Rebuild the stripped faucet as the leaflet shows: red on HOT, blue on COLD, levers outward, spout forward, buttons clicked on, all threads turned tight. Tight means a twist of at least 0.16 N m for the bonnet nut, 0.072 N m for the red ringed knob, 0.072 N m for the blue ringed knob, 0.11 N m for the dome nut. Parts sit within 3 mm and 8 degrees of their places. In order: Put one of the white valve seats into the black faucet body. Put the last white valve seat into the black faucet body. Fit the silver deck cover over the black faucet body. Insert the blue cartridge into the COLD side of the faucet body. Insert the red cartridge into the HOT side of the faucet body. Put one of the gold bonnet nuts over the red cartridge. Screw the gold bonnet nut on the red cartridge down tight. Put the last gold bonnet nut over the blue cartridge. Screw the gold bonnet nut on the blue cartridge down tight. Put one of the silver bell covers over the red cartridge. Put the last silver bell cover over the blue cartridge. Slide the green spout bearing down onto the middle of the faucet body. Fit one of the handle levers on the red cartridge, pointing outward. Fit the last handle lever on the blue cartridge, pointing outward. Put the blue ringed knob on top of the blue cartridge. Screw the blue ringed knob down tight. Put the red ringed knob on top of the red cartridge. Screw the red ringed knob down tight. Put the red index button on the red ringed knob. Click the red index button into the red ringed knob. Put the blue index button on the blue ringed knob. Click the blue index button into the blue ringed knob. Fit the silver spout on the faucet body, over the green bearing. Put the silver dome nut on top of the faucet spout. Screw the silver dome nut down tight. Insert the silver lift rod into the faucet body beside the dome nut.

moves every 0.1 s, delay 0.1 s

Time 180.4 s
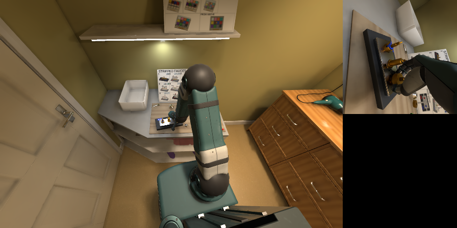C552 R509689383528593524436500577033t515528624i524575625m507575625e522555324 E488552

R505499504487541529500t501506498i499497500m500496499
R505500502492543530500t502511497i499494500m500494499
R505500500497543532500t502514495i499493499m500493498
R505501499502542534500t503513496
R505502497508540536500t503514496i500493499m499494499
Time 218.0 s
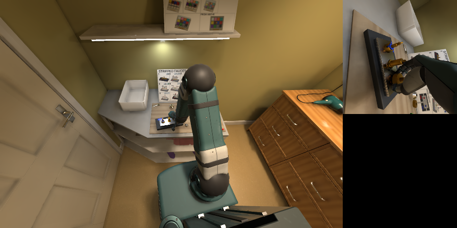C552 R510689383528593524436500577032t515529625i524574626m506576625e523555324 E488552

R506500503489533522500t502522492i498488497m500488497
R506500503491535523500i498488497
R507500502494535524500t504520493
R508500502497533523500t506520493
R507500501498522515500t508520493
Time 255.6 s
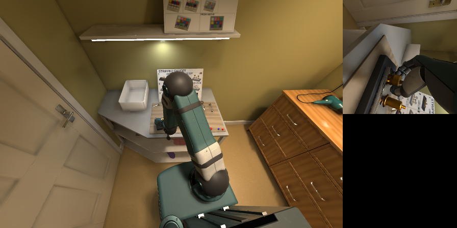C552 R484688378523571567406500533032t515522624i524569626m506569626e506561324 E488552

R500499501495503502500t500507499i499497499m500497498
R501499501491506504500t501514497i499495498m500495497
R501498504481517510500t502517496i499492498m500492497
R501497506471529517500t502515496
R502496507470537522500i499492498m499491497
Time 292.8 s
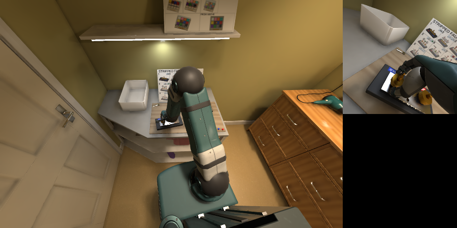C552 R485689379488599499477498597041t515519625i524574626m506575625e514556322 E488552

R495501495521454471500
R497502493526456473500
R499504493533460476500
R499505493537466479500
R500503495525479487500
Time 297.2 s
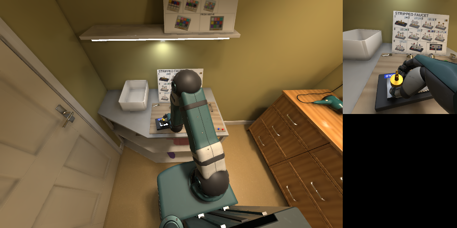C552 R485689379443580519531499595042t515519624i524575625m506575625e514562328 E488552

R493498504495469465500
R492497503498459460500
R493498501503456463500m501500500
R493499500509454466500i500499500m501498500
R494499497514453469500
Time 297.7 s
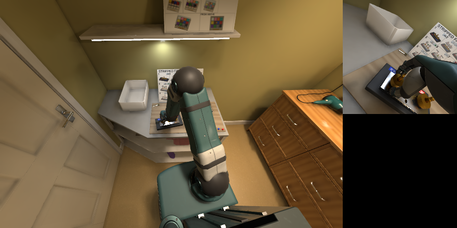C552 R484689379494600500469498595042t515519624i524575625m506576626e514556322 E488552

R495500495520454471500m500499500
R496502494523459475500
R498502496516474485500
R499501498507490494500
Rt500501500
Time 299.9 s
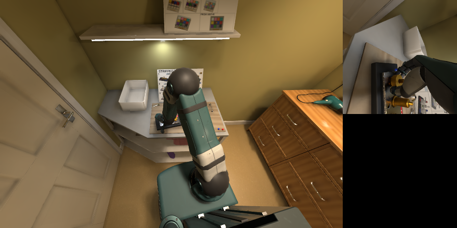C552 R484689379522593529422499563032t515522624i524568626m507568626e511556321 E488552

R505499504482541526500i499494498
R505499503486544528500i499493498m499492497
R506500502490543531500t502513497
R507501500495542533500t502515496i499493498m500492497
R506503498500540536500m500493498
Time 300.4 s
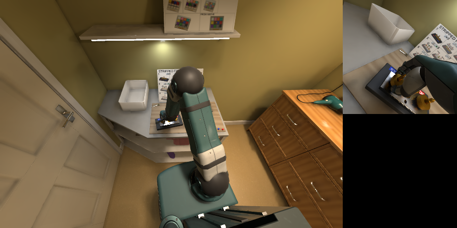C552 R484689379484599499483499598028t514524624i524568625m506567625e514556322 E488552

R506503497504535537500
R504502497504521525500
hold
hold
R500501500500500500500
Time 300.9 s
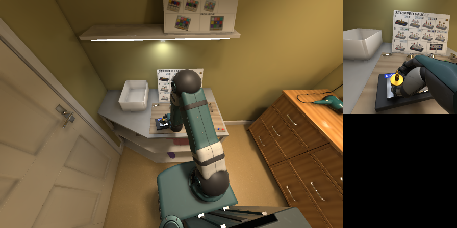C552 R485689379443580519531499595029t513524624i523568625m506567624e514562328 E488552

hold
hold
R496500502497485482500t502508498i500497499m500496499
R494498503495469465500t500501500i500499500m500499500
R493497502498459460500t499498500i500502500m500503500
R493498501503455463500t499496500i500504500m500505500
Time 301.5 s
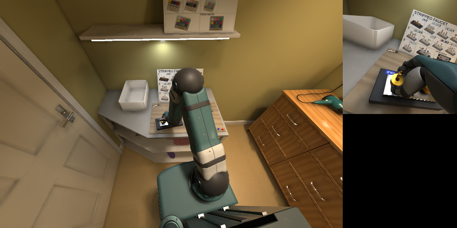C552 R485689380468595503502498600030t514523624i524569625m506567625e514558325 E488552

R493499499509454466500
R494499497515453469500
R495500495521454472500i500502500m500502500
R496502494523458475500t501500500m500502500
R497502496516474484500i500502501m500502501
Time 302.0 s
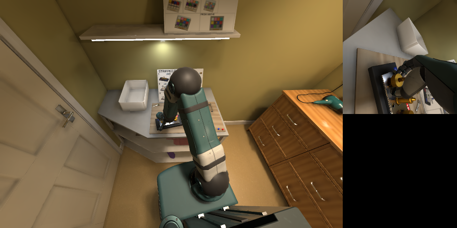C552 R484689379520595524427498568038t513520624i524573625m506572624e512556321 E488552

R499501498506490494500
R500500499501498499500t501500501
hold
Rt501500500
hold
Rt500506500i500495500m500495500
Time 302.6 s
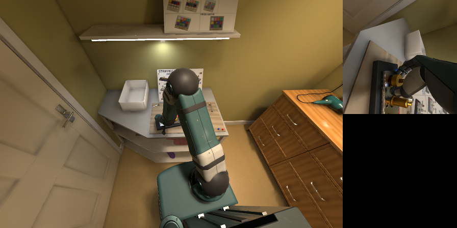C552 R484689379524590537417500555039t515520624i523574626m506574625e510557321 E488552

R500501501499501501500t500505500
R500501501498502501500t500505500i500494500m500495500
R501500501498503501500t501500500i500494500m500495500
R501500501497503501500i501494500m500495500
R501501501496504502500t501504499i500498499m500499499
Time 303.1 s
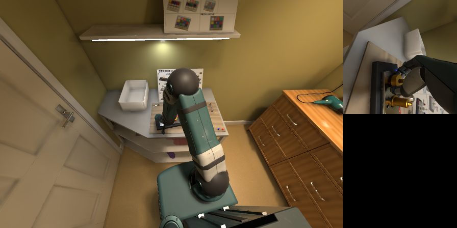C552 R484689379524591534418499558031t515522625i524568626m506568626e510557321 E488552

R502501501494508505500t501511498i500496498m500497498
R503500503488521513500t501517496i499494498m500495497
R503499505482535521500t502517496i499492498m500493497
R504499505482542526500t502511498i499494499m500495499
R505500503485543528500
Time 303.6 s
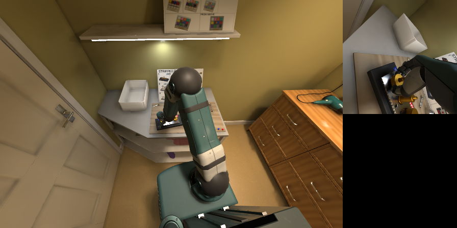C552 R484689379505600505453498588029t514524624i524568625m506568625e513556321 E488552

R506500501490543530500
R507501500495542533500t503513497m500494498
R507503498501539536500t503514497i499493498m500493498
R507504497504535537500t503512497i499494498
R505502498503522525500t502514497i499493498
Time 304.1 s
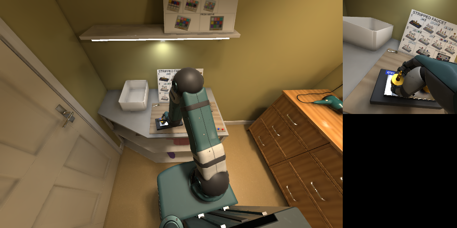C552 R485689379449585514524498597029t515524624i524567625m507568625e514560327 E488552

Rt502516496m499492498
Rm499493498
R500501500500500500500t503516496
hold
hold
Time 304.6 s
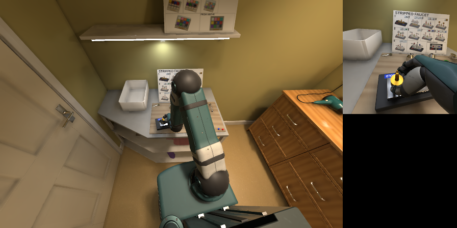C552 R485689379443580519531499595029t515524624i524567625m507568625e514562328 E488552

Rt502512498i499495499m499495499
Rt501504500i500498500m500498500
Rt500499500i500501500m500501500
Rt500497500i500503500m500503500
Rt500496500i500505500m500505500
hold
Rm500504501
Rm500504501
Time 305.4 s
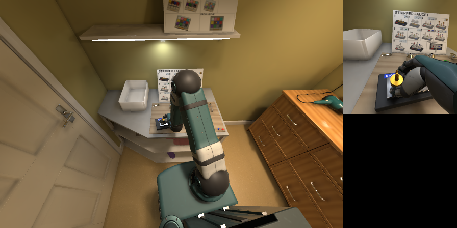C552 R485689379443580519531500595038t515519625i524572626m507571624e514562328 E488552

hold
Rm500504501
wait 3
Rm499503501
hold
hold
R497500502497485482500
R494499503495469465500
R493498503498459460500
R493498501503456463500i500501500m500501501
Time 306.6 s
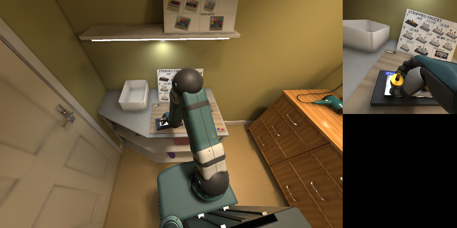C552 R485689380468595502502498600041t515518625i524573626m506575625e514557324 E488552

R493498499509454466500m500499500
R494499497515453469500t500501500i500501500
R495501495521453471500
R496502494523458475500
R498501496516474484500
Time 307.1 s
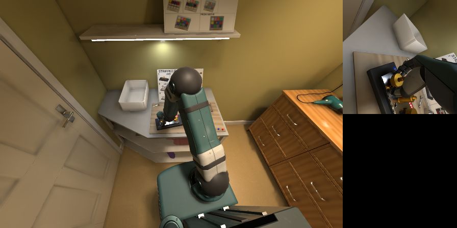C552 R484689379517597518432498573040t515519625i524574626m506574625e511556321 E488552

R499501498506490494500i500501500
hold
R500501499500500500500i500501500
hold
hold
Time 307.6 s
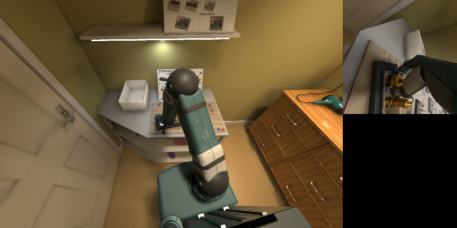C552 R484689379524590537417500555040t515519625i524574625m506574625e510557321 E488552

R501501501499501501500t500506500i500495500m500495500
R501501501498502501500
R501501501497503501500t500506500i500495500m500495500
R501501501497503502500t500501499i500495500m500495500
R501500501496505503500i500495500m500495500
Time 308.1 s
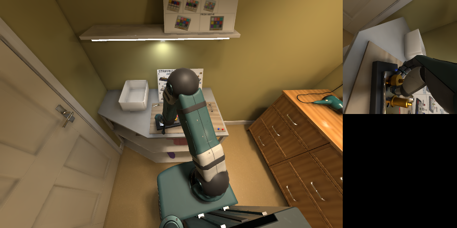C552 R484689379524591535418500557032t515523625i523570626m506569625e510557321 E488552

R501500502494508505500i500494500m500501500
R502500503488521512500t501505499i500498499m500499499
R504500504482534520500t501512498i500497498m500496498
R505499505482542526500t502516497i499495498m500492497
R506499504485544528500t501511498i499495499m500493498
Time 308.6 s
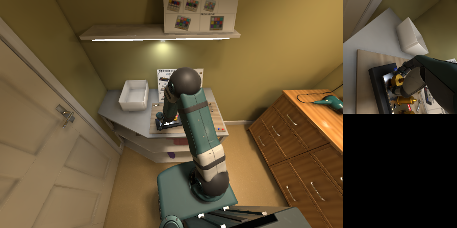C552 R484689379513598512439498579030t515524624i524568625m507569625e512556321 E488552

R506500502490543530500t502512498i499494499m499492498
R507501500495542533500t502514497
R507503498501540536500t503516496i499493498m500491497
R507503497504534536500
R505502498504521524500
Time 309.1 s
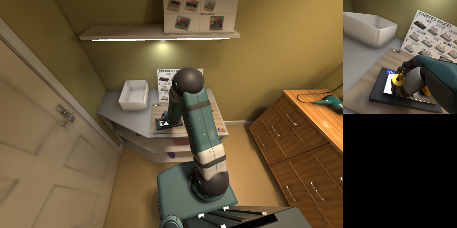C552 R485689379459591507512498599028t513525624i524567625m506568625e514558325 E488552

R502502499502508510500
hold
Rt507515497
R500500501499498497500t506511498i499494499m499493498
R497499503497485482500t502504500i500498500m500498500
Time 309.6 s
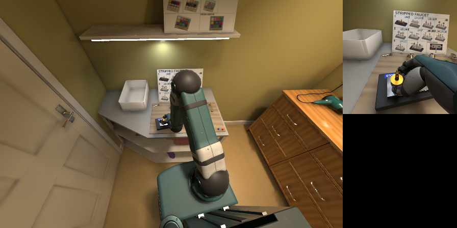C552 R485689379443580519531499595028t511525624i524568625m507568625e514562328 E488552

R495498504496470467500t500499500i500501500m500501500
R493498503499460461500t499497500i500503500m500504500
R493498501503456463500t498496499i500505499m500506500
R494498500509454466500i500504500
R495499497514453469500t500498500i500503500
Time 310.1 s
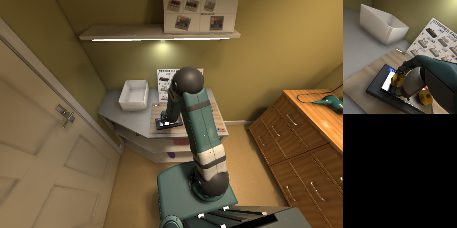C552 R485689379487599499477498597035t512521624i524571625m507572625e514556322 E488552

R495501495520454471500t502499500
R496502494523458475500t503499501
R498501496516474484500
R499501498506490494500
hold
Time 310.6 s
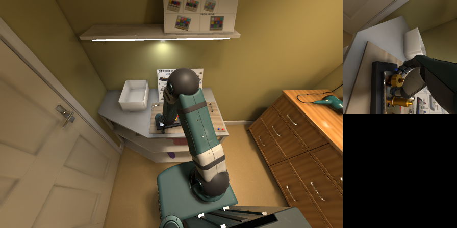C552 R484689379524590536418499557040t514519624i524574625m507574625e510557321 E488552

R500501499500500500500i500501500
hold
hold
R501501501499501501500t501506500i500496500m499495500
R501501501498502501500
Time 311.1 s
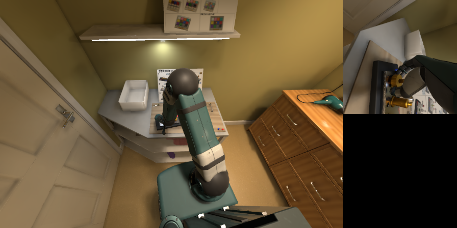C552 R484689379524590537417499555040t514519625i524574625m507574625e510557321 E488552

R501501501497503501500t501506500i500496500
R501500501497503502500t500501500i500496500m500496500
R501500501497505503500i500496500m500496500
R501500502495508504500i500496500m500501500
R502500503489517510500t501507499i500499500m500499500
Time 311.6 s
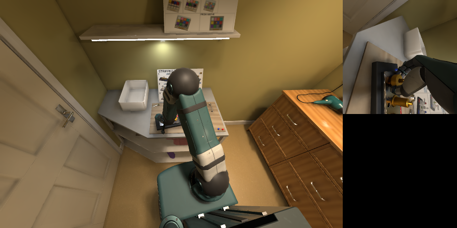C552 R484689379523592532420499560032t515523625i524569625m506568625e510556321 E488552

R502499504485526515500t502516496i499495499m500494498
R503499504484532519500t503524493i499491497m500489496
R504499504487534521500t504525493i499490497m500489496
R504499503490534522500t506525493i499489497m499488496
R505499502492532521500
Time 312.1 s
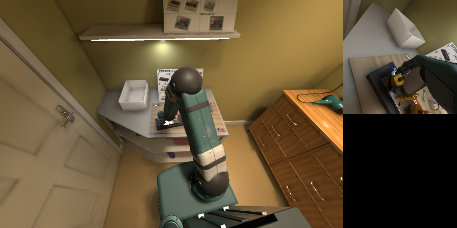C552 R484689379503600503455499589027t512526624i524567625m507568625e513556322 E488552

R504500502496520514500t509524493
R502500501499508506500
hold
R501500501t511524493i497490497
hold
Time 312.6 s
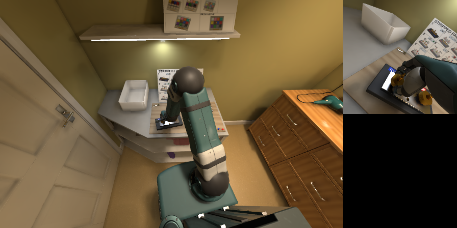C552 R484689379483598498484499599027t510526624i524568625m506568625e514556322 E488552

Rt512524493i497489497
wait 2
R498500500503485489500t506513497i499494499m500494498
R496500500507469479500t499500500i501500500m500499500
R496500499511462475500t498498500i500502500m500502500
R496500497515461476500t497497500i500504500m500505500
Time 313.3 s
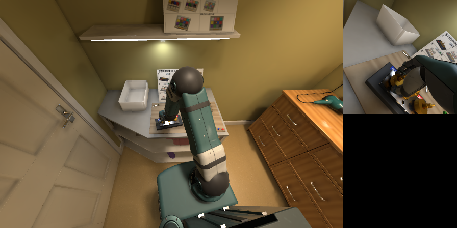C552 R484689379506600505451499587031t512523625i524569625m506568625e513556322 E488552

R497501495519462477500t499495499i500506500m500507500
R497502494520466480500t503495500
R498501497513479488500t504497500i500502500m501502500
R499501499505493495500
hold
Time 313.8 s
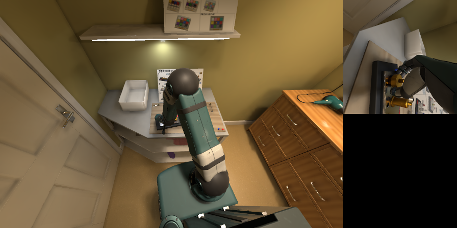C552 R484689379524590537417500555041t514519624i524574625m506574625e510557321 E488552

R501501499500500500500t501501500
hold
hold
R500501501498501501500t500505500i500496500m500495500
R500501501498502501500
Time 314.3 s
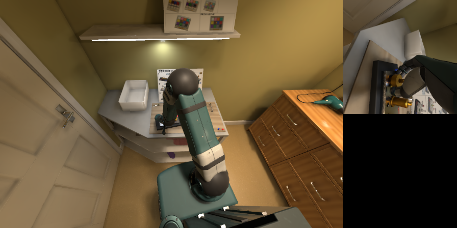C552 R484689379524590537417499556038t515520624i524574625m507573625e510557321 E488552

R501501501498503501500t500505500i500495500m500495500
R501501500497503502500t500499500i500495500m500495500
R501500501496505502500i500495500m500495500
R501500502494508505500i500495500m499500500
R503500503488519511500t501504499i500498499m500498499
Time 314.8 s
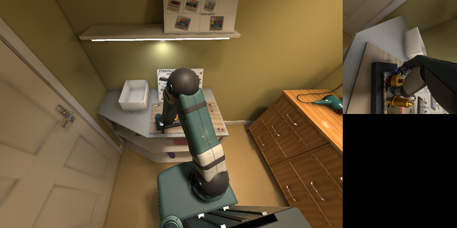C552 R484689379523592531420499561032t515521624i524569626m507568626e510556321 E488552

R504499504483531518500t501514497i499495498m500494497
R505499504483538523500t502522494i499491497m500489496
R505499503486539525500t503520495i499490498
R505500502490539526500t505516496i499492498m499491497
R506500501493536526500t506518496i498492498m499490497
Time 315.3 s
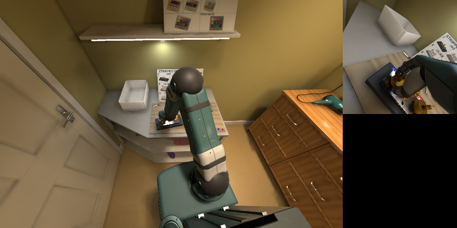C552 R484689379494600500468498595027t512525623i524567625m507567625e513556322 E488552

R505500500496523517500t507520495i498491498m499488496
Rt509522494i498490497
R501500500500502501500
Rt511521494m500487495
hold
hold
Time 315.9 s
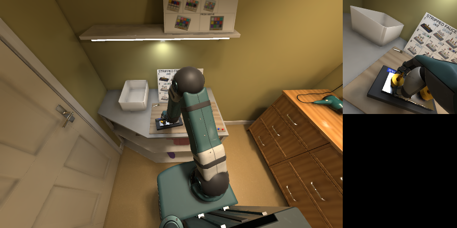C552 R484689379474597499495499600027t510526623i524567625m506568625e514557323 E488552

R498500501503483487500t506511498i499495499m499493498
R496500500506465474500t499500500i500499500m499500500
R494500499510457470500t498498500i500502500m500503500
R494500497515456471500t497496500i500503500m500505500
R496500495520457474500t500496500i500505500m500507500
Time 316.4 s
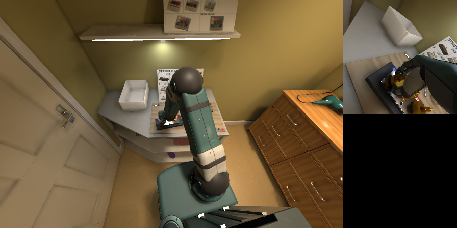C552 R484689379507600506450499586032t510523624i524569625m506569625e513556322 E488552

R497501494522461477500t503496500m500505500
R498501496515476486500t504498500
R499501498506491494500
Rt502500501i500501500
R500501500i500502500m500499500
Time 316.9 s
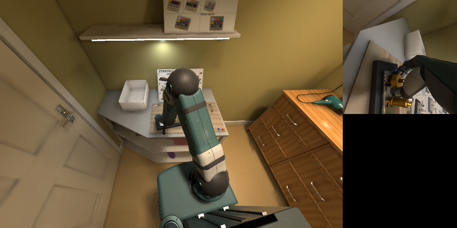C552 R484689379524590537417500555040t514519624i524573625m506575625e510557321 E488552

hold
Rt501500500i500502500
R500499500t501499500i500503500m500501500
R500492500i500504501
R501482501i500502500
R505470502500501500500i500499500
R511465504500503500500i500499500
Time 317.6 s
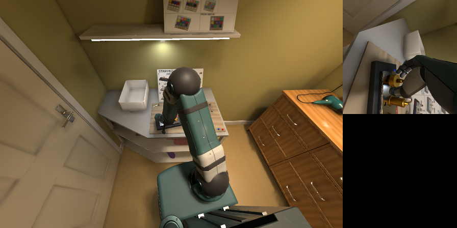C552 R484685379524590537417500555043t515518625i524577626m506575625e511554319 E488552

R526475508500506500500i500499500
R539490512500510500500
R544500513500511500500
R542503510500510500500
R533503506500507500500
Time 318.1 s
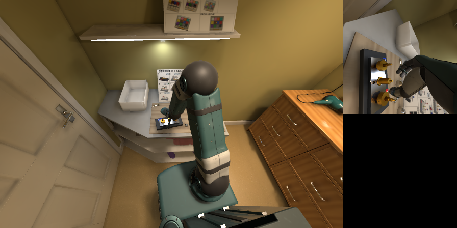C552 R498676383528590533424500565042t515518625i524576625m506575625e520547313 E488552

R523502504500505500500
R513501503
hold
R502500500500500500500
hold
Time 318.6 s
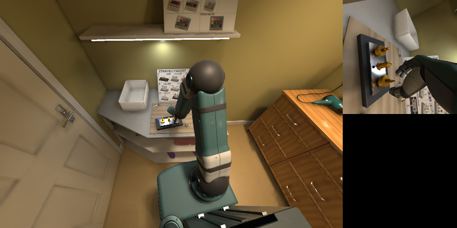C552 R508677385531590531430500571042t515518625i524576625m506575625e524548315 E488552

hold
hold
R500508500
R500516500
R501521500
R501522499
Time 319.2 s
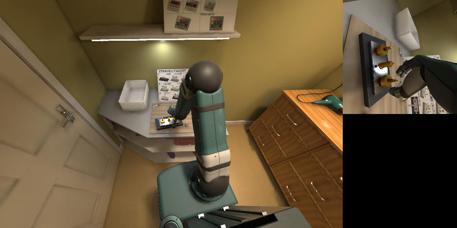C552 R509680385531590531430500571042t515518625i524576625m506575625e523550318 E488552

R501520498
R500516499
R500509500
hold
hold
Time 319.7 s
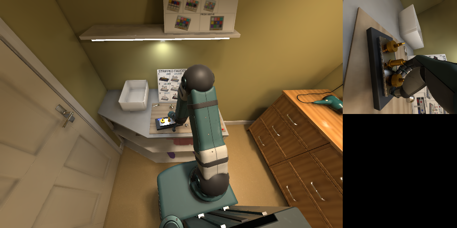C552 R509689384531590531430500571042t515518625i524575625m506575625e522556325 E488552

hold
hold
R500500500499501500500t500506500i500495500m500495500
R501500500498502501500
R501500500498502502500t500506500i500495500m500495500
R500500500498503502500t500505500i500498500m500495500
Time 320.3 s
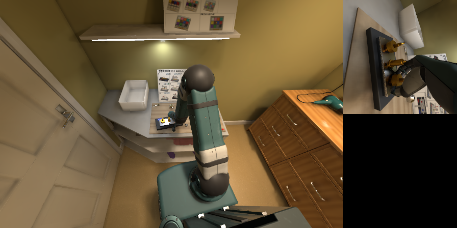C552 R509689384531591529431500572034t515523625i524572625m506571625e522556324 E488552

R501500500497504503500t500505500i500501500m501500500
R501499501496508505500t500504499i500498500m500498499
R502499502492518513500t501512497i499493499m500493498
R503499504488529520500t502520494i499488497m499488496
R504499504488535523500t503519494
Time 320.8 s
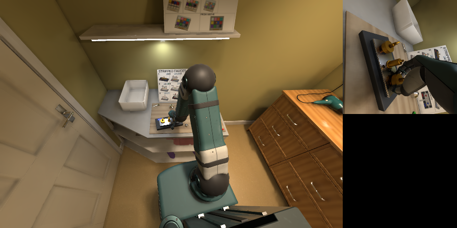C552 R509689384524595518442499582030t515526625i524571626m506571626e523555324 E488552

R505499502491536524500t503516495i499492498m500490497
R506499501495536525500t506516495m500492497
R507500500498535525500t507518495i498492498m500490497
R505500500500522516500t509520494i498490498m500489496
R502500500500509506500t510521493i498489497
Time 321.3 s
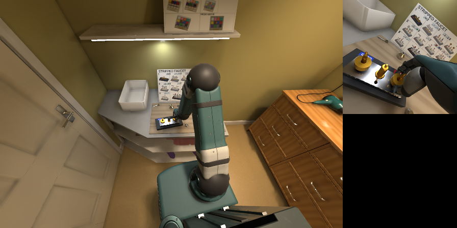C552 R509689384484599501503499600027t510528623i524569625m506569625e526555325 E488552

Rt511521494
R501500500500500500500t512520494
Rt510515496i498491498m499493498
Rt503505499i499497499m500498499
Rt500499500i500501500m500501500
Rt500497500i500503500m500503500
R500500500t500495500i500505500m500505500
hold
